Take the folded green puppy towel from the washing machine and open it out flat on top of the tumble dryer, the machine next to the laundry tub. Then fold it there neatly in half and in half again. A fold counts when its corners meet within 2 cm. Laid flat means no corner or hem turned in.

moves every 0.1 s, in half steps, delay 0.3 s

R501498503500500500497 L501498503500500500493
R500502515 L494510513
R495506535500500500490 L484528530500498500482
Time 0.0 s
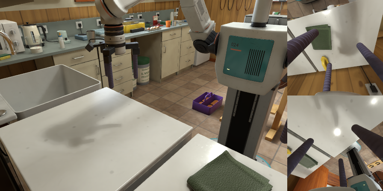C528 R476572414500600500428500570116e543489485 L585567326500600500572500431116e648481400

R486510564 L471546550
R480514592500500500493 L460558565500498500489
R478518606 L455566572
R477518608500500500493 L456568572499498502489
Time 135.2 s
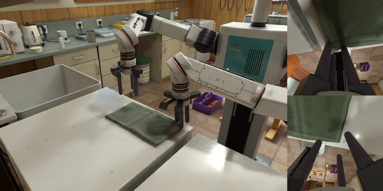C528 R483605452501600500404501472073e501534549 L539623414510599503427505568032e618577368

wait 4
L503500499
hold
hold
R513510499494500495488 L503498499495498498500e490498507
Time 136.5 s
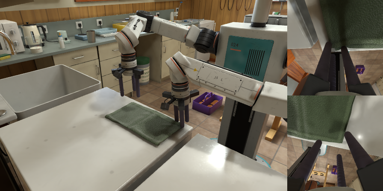C528 R486607452505600495404504472069e501537552 L539622415512599499421510560032e616573368

R510530498497500497500
R503520499
hold
R502500501
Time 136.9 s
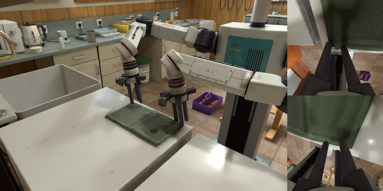C528 R492618451517597484405512471035e501544557 L539622415517598487422521558032e611566371

R500498504
R497500507
R494500508
R494498508
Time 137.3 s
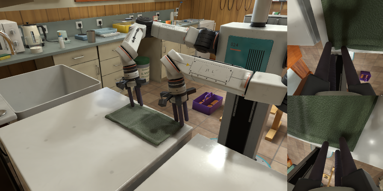C528 R492621451518597483405512471035e501545557 L539622415517598487422521558032e611566371

R494498508 L503498499
R494500508
R497500507
hold
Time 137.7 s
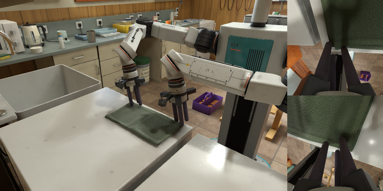C528 R491621453518597483405512471035e502545559 L539622415517598487422521558032e611566371

R502498501
hold
hold
R500500504
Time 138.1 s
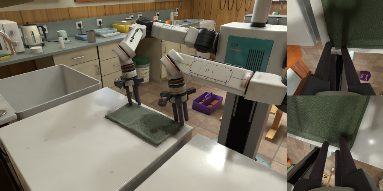C528 R490621454518597483405512471035e502546560 L539622415517598487422521559032e611566371

R496500509
R493498510
R493498510e499510502
hold
hold
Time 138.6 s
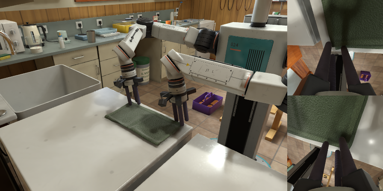C528 R489621455518597483405512471035e502546560 L539621415517598487422521559032e611566371

hold
R502486501 L504486502
R504472500500502500503 L502470501500502500503
R511462496502514501500 L487462499499506502500e486484511
